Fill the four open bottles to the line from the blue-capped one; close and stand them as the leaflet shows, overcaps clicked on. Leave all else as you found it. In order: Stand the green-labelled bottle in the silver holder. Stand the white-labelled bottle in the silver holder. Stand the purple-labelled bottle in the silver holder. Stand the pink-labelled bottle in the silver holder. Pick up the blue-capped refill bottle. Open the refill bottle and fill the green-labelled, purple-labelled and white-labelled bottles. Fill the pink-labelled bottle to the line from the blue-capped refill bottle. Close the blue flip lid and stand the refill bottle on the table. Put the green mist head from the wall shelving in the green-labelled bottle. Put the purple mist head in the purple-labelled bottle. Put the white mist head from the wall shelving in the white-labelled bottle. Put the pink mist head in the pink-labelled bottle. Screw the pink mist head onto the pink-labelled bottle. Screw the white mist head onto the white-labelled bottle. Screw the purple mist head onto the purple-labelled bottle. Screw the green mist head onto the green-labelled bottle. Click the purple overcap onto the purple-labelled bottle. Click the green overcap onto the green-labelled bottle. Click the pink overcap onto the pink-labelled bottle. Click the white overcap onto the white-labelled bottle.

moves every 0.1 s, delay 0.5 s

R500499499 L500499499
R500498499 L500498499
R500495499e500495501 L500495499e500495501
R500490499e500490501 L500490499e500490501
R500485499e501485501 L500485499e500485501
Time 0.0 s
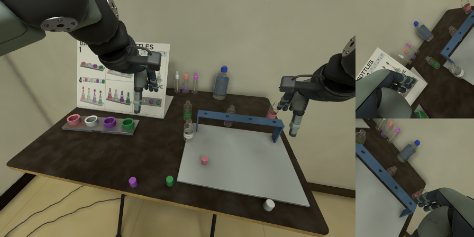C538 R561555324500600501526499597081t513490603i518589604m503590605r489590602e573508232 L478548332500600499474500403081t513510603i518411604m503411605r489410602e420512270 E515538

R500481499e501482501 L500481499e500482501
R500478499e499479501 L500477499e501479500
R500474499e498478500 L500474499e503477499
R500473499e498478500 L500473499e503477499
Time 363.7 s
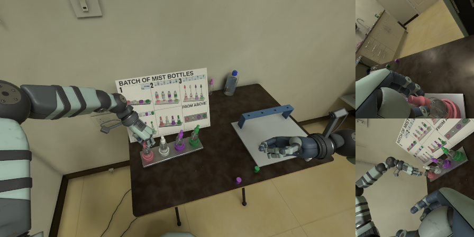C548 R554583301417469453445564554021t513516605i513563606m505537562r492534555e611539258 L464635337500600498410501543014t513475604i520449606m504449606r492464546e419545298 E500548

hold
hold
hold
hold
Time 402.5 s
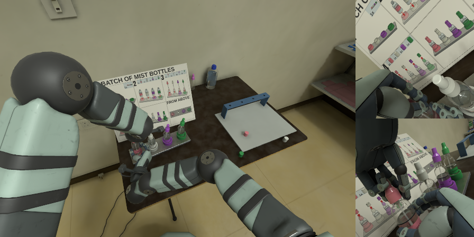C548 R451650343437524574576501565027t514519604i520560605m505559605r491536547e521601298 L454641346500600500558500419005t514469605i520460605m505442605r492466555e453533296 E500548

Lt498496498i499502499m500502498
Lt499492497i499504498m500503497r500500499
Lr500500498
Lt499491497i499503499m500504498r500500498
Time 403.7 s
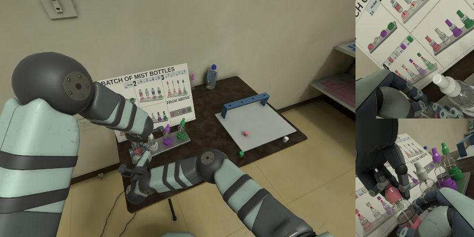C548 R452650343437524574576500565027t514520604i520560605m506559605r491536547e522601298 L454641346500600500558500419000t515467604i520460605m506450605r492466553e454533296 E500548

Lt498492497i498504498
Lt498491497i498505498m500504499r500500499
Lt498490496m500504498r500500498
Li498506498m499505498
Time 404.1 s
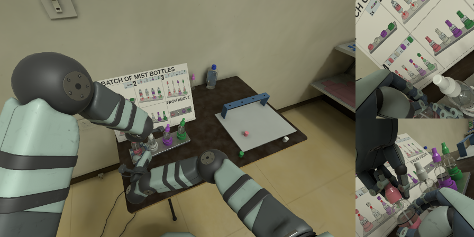C548 R452650343437524574576500565027t514520604i520560605m506559605r491536547e522601298 L454641346500600500558500419000t516467604i520459605m505450605r492466551e454533296 E500548

Lt498493497i498504498m499503498
Lt498494498i499504499m500502499
Lt498495498i499503499r500500501
Lt498494498
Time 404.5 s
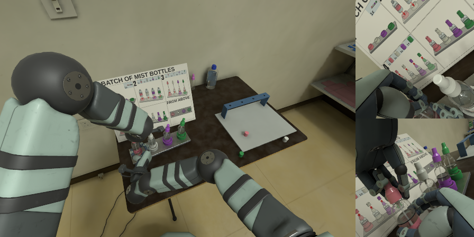C548 R452650343437524574576500565027t514520604i520560605m506559605r491536547e522601298 L454641346500600500558500419000t516467604i520459605m506450605r492465550e454533296 E500548

Rt499524492 Lt498493497i499504498m500503499
Lt498492497i499505498r500500499
Lt498491497i498506498m499504499
Lt498489496m499505498
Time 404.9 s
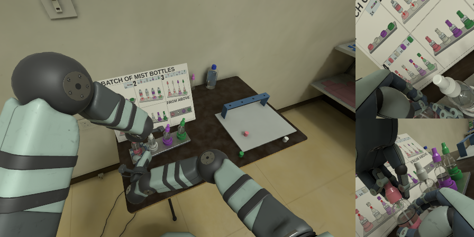C548 R452650343437524574576500565027t514520604i520560605m506559605r491536547e522601298 L454641346500600500558500419000t515467604i519460605m505451604r492465549e454533296 E500548

Lt498491497m499504499r500499498
Lt498495498i499503499m500502499r500500499
Lr500500501
Lr500501502
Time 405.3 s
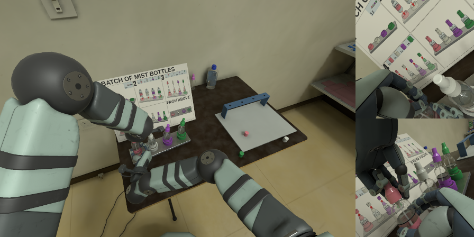C548 R452650343437524574576500565027t514520604i520560605m506559605r491536547e522601298 L454641346500600500558500419000t516467604i520459605m506450605r492465549e454533296 E500548

Lt498494498
Lt498493498i499504498m500503499
Lt498492497i499505498r500500499
Lt498491497m499504499
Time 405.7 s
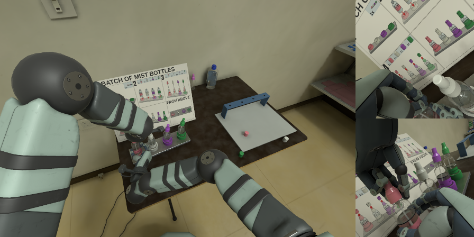C548 R452650343437524574576500565027t514520604i520560605m506559605r491536547e522601298 L454641346500600500558500419000t515467604i519459605m505451605r492464548e454533296 E500548

Lt498490496i498506497m499505498r500499498
Lt498491497i498505498m499504498
Lt498495498i499503499m500502499
Lr500501501
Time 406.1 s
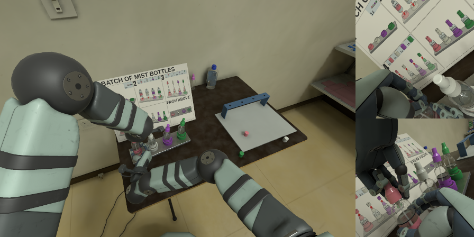C548 R452650343437524574576500565027t514520604i520560605m506559605r491536547e522601298 L454641346500600500558500419000t516467604i520459605m506450605r491465550e454533296 E500548

hold
hold
Lt498493498i498505498m500503499
hold
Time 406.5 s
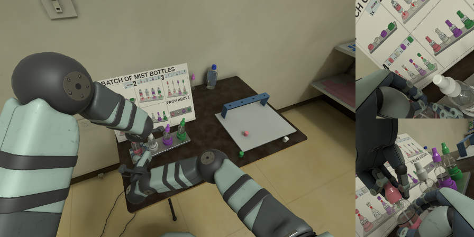C548 R452650343437524574576500565027t514520604i520560605m506559605r491536547e522601298 L454641346500600500558500419000t515466604i520459605m505451605r491464548e454533296 E500548

Lt498491497i498506498m499504499r500500499
Lt498490496m499505498r500499499
Lt499489496i498507497
Lt498495498i499504498m500502499
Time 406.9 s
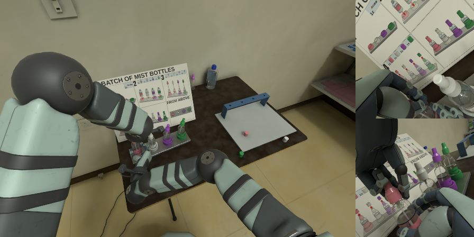C548 R452650343437524574576500565027t514520604i520560605m506559605r491536547e522601298 L454641346500600500558500419000t516466604i520459605m505450605r491465549e454533296 E500548

Lr500501500
Lr500501501
Lt498494498
Lt498493498m500503499
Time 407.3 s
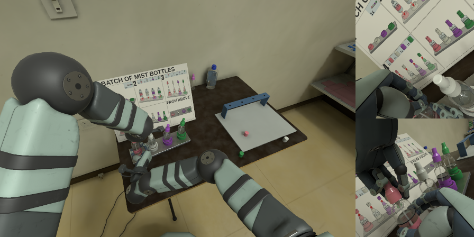C548 R452650343437524574576500565027t514520604i520560605m506559605r491536547e522601298 L454641346500600500558500419000t515466604i520459605m505450605r491464549e454533296 E500548

Rt498524492 Lt498492497i498505498m500504498
Lt498491497i498506498r500500499
Lt498490496i498507498m499505498
Lr500499499
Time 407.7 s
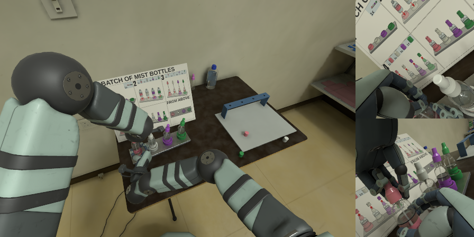C548 R452650343437524574576500565027t514520604i520560605m506559605r491536547e522601298 L454641346500600500558500419000t516466604i520459605m505450605r491465549e454533296 E500548

Lr500499498
Lt498491497i499505498
Lm500504499
Lt498495498i499503499m500502499r500501500
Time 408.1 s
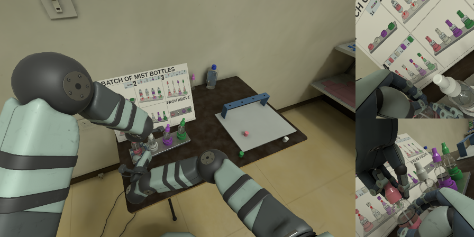C548 R452650343437524574576500565027t513520604i520560605m506559605r491536547e522601298 L454641346500600500558500419000t516466604i519458605m506450605r491465549e454533296 E500548

Lr500501502
hold
Lt498493497i499504498m500503499
Lt498492497i499505498
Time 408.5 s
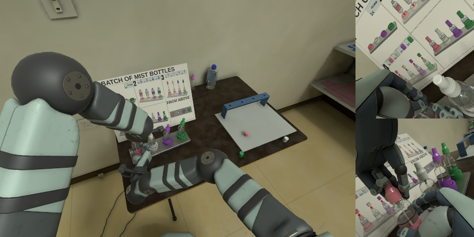C548 R452650343437524574576501565027t513520604i520560605m506559605r491536547e522601298 L454641346500600500558500419000t515466604i520459605m505451605r491464548e454533296 E500548

Lt498491497
Lt498490496i498506497m500505498
Lt498489496r500500499
Lt499488495i497507497m500506497
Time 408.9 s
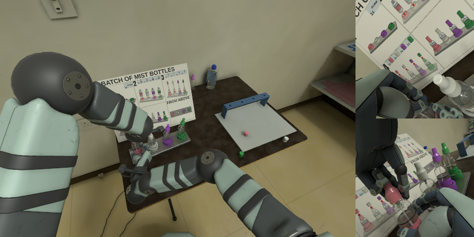C548 R452650343437524574576501565027t513520604i520560605m506559605r491536547e522601298 L454641346500600500558500419000t516466604i520459605m505450605r491465549e454533296 E500548

Lt499488495i497508497
L501498499t500491496i498507497m499504498
L502495499t499504500i501496500m500495500r500500502
L502490499t499521502i502481501m500484501r501502503
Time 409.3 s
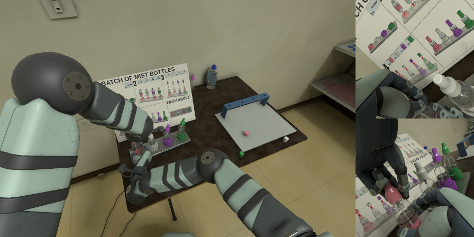C548 R452650343437524574576500565027t513520604i520560605m506559605r491536547e522601298 L454641346500600500558500419000t516466604i520459605m505450605r491465549e454533296 E500548

L501486500t499528502i501476501m500480501r501501505
L501485499t499526501i500482500m500483501r500501505
L501484499t499514500i498487499m500491500r500500504
L501484499500497500500
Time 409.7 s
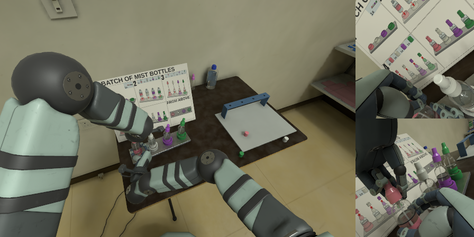C548 R452650343437524574576501565027t513520604i520560605m506559605r491536547e522601298 L454641346500600500558500419000t514463602i520458606m506451604r491465549e454533296 E500548

L500487498500490500500t500501500
L499490497500480500500
Rt501523492i499487496 L498491496500471500500
L498493495500465500500
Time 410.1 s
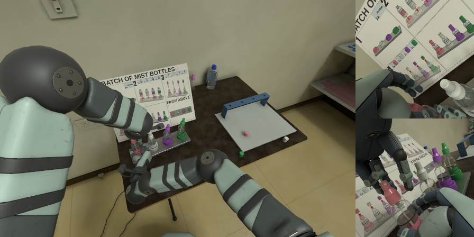C548 R452650343437524574576500565027t512520604i520560605m506559605r491536547e522601298 L454635346500600500558500419044t513490604i521435606m506431606r492466554e453528293 E500548

L497496493500462500500
L496499492500462500500
L496500492500463500500
L497500494500462500500
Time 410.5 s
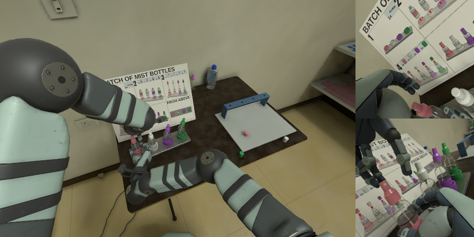C548 R452650343437524574576500565027t512520604i520560605m506559605r491536547e522601298 L454631346500600500570500428051t513492604i520430606m506429605r492466556e455527292 E500548

L499500496500462500500
L501499498500468500500
L502499499500483500500
Rt502525492i499489497m499490497
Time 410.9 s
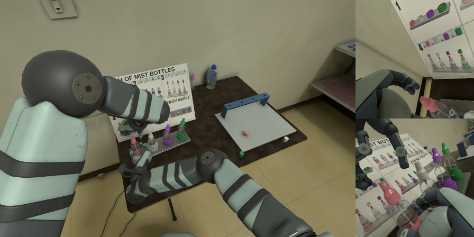C548 R452650343437524574576500565027t512519604i520559605m506558605r491536547e522601298 L452629343500600500597500475050t513492604i520429606m506429605r492466556e460532294 E500548

hold
hold
L500500499
L500500499500500500500
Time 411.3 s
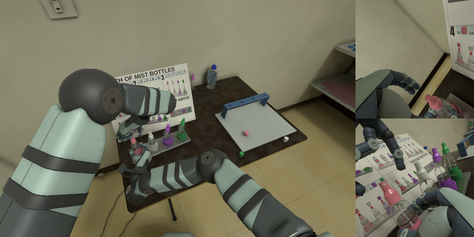C548 R452650343437524574576500565027t512519604i520559605m506558605r491536547e522601298 L451629342500600500596500529050t513492604i520429606m506429605r492466556e464541298 E500548

hold
hold
hold
hold
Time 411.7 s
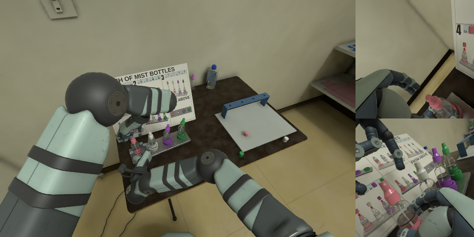C548 R452650343437524574576500565027t512519604i520559605m505558605r491536547e522601298 L451629342500600500594500533050t513492604i520429606m506429605r492466556e465542299 E500548

hold
hold
hold
hold
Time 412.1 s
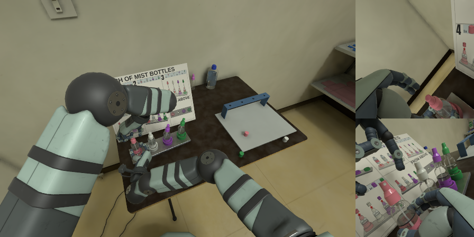C548 R452650343437524574576500565027t513519604i520559605m505558605r491536547e522601298 L451629342500600500594500533050t513492604i520429606m506429605r492466556e464542299 E500548

hold
hold
hold
Rt503525492
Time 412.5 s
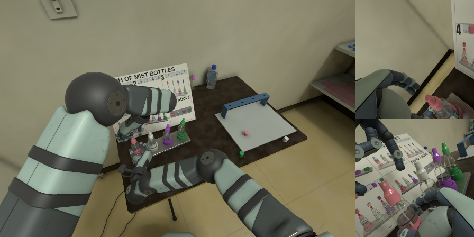C548 R452650343437524574576500565027t513519604i520559605m505558605r491536547e522601298 L451629342500600500594500533050t513492604i520429606m506429605r492466556e464542299 E500548

hold
hold
hold
hold
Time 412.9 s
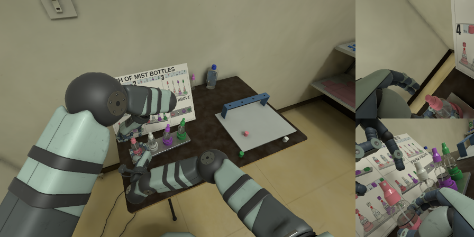C548 R452650343437524574576500565027t513519604i520559605m505558605r491536547e522601298 L451629342500600500594500533050t513492604i520429606m506429605r492466556e464542299 E500548

hold
hold
hold
hold
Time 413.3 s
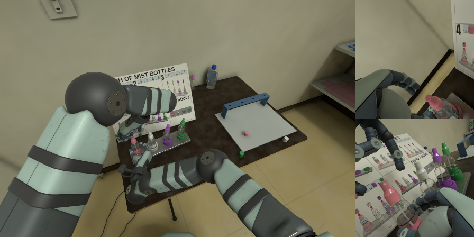C548 R452650343437524574576500565027t513519604i520559605m505558605r491536547e522601298 L451629342500600500594500533050t513492604i520429606m506429605r492466556e464542299 E500548

hold
hold
hold
hold
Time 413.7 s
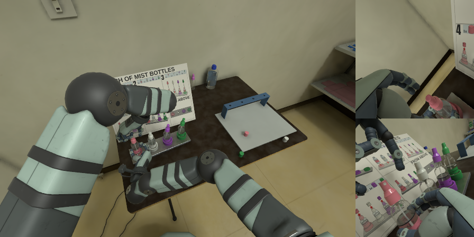C548 R452650343437524574576500565027t513519604i520559605m505558605r491536547e522601298 L451629342500600500594500533050t513492604i520429606m506429605r492466556e464542299 E500548

hold
hold
hold
hold
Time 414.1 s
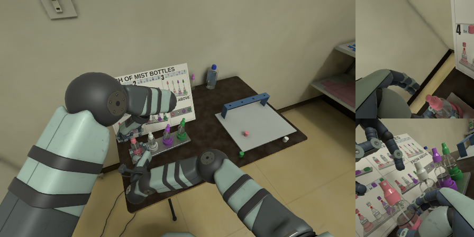C548 R452650343437524574576500565027t513519604i520559605m505558605r491536547e522601298 L451629342500600500594500533050t513492604i520429606m506429605r492466556e464542299 E500548

hold
hold
hold
hold
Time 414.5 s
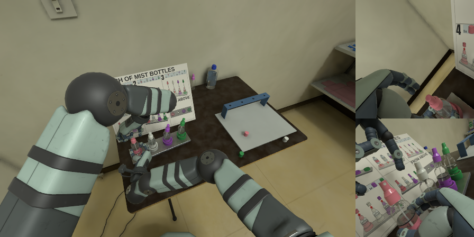C548 R452650343437524574576500565027t513519604i520559605m505558605r491536547e522601298 L451629342500600500594500533050t513492604i520429606m506429605r492466556e464542299 E500548

hold
hold
hold
hold
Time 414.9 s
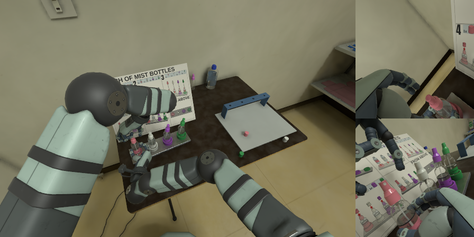C548 R452650343437524574576500565027t513519604i520559605m505558605r491536547e522601298 L451629342500600500594500533050t513492604i520429606m506429605r492466556e464542299 E500548

hold
hold
R501499498t503520494i499491498m499492497
R502499497t501508498i499496499m500497499
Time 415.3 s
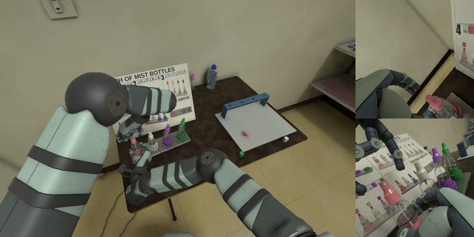C548 R452650343437524574576500565027t513519604i520559605m505558605r491536547e522601298 L451629342500600500594500533050t513492604i520429606m506429605r492466556e464542299 E500548

R502499497t500499500i500501500m501500500
R502499497m500501500
Rt500499500i500501500
Ri500501500m500501500
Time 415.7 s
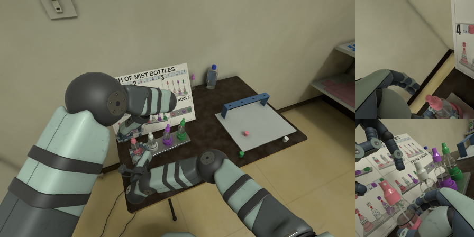C548 R452650343437524574576500565027t513519604i520559605m505558605r491536547e522601298 L451629342500600500594500533050t513492604i520429606m506429605r492466556e464542299 E500548

Rt500498500i500503500m500502500
Rt500494500i500506500m500506500r500499502
Rm500506500r500499504
Rt500497500r501498505
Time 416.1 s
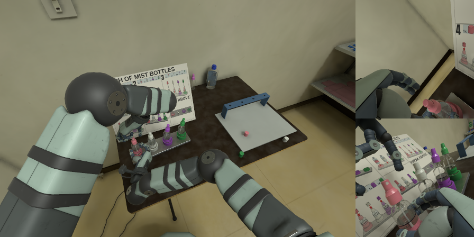C548 R452650342437524574576500565031t513517604i520560605m506560605r491536547e522601298 L451629342500600500594500533050t513492604i520429606m506429605r492466556e464542299 E500548

Rr501499505
Rr500500504
Rr500500503
hold
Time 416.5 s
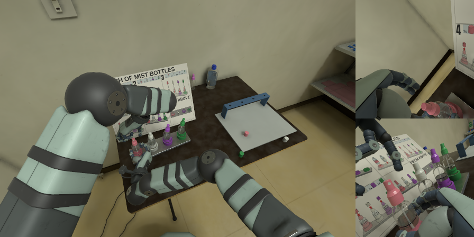C548 R452650342437524574576500565039t513513604i520565605m505564605r491535548e522601298 L451629342500600500594500533050t513492604i520429606m506429605r492466556e464542299 E500548

hold
hold
hold
hold
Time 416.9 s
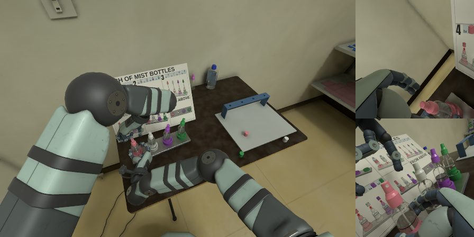C548 R452650342437524574576500565043t513511604i520567605m505567605r492534554e522601298 L451629342500600500594500533050t513492604i520429606m506429605r492466556e464542299 E500548

hold
hold
hold
hold
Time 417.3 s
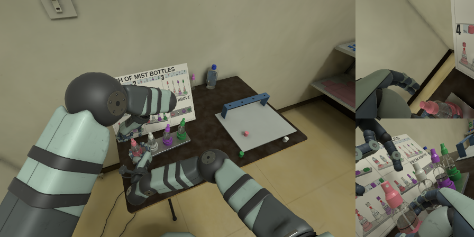C548 R452650342437524574576500565043t513511604i520567605m505567605r492534555e522601298 L451629342500600500594500533050t513492604i520429606m506429605r492466556e464542299 E500548

hold
hold
hold
hold
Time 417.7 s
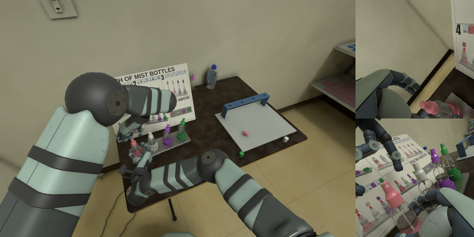C548 R452650342437524574576500565043t513511604i520567605m505567605r492534555e522601298 L451629342500600500594500533050t513492604i520429606m506429605r492466556e464542299 E500548

hold
hold
hold
hold
